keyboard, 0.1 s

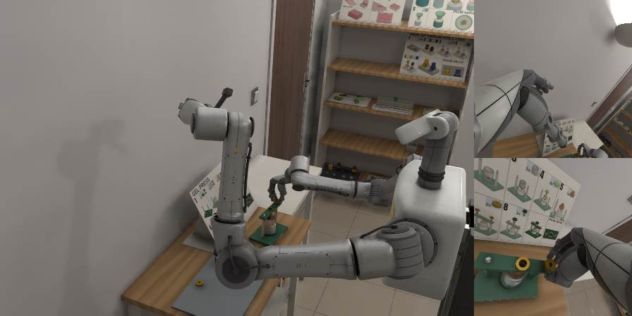R 205 1100 1827, 0 100 -2, -56 1 83, 21, tips 15 32 134, 26 70 135, 7 68 134, -11 45 61. L -62 485 1258, 39 45 80, 85 15 -50, 104, tips 9 10 133, 25 -112 135, 7 -113 135, -11 -113 131. Base. Camera 1252, 1 44 90, 100 -3 0

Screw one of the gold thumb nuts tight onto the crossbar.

R> e12 x16 thumb 1 7 -3 index -1 -3 -1 middle 0 -3 -2
